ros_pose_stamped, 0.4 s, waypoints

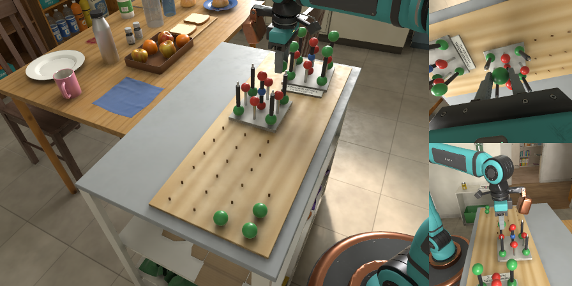R 543 -303 186, 0 1 -100, 1 100 1, 34. Camera 288 502 689, 39 -61 -69, -88 -47 -7
pose: {position: {x: 0.5432, y: -0.3029, z: 0.1859}, orientation: {x: 0.003, y: 1.000, z: 0.004, w: 0.002}}
gripper: {position: 0.0343}

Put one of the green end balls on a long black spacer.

pose: {position: {x: 0.5382, y: -0.3407, z: 0.1776}, orientation: {x: 0.003, y: 1.000, z: 0.000, w: 0.001}}
gripper: {position: 0.0241}
